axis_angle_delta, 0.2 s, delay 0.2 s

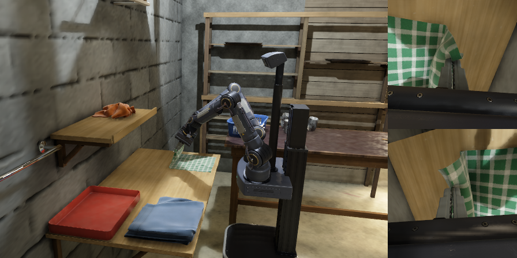R 567 -139 107, 52 -5 -85, -85 8 -52, 3. L 570 28 111, 53 4 -85, 85 7 53, 2. Base. Camera 177 1826 770, 15 -95 -27, -99 -16 2

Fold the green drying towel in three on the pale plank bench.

right position: 4.2 0.0 0.7; rotation: -0.51 -0.82 -0.24 0.3; gripper: 0.6
left position: 4.2 0.0 0.7; rotation: 0.58 -0.78 0.25 0.1; gripper: 0.5
base: 0.0 0.0 0.0
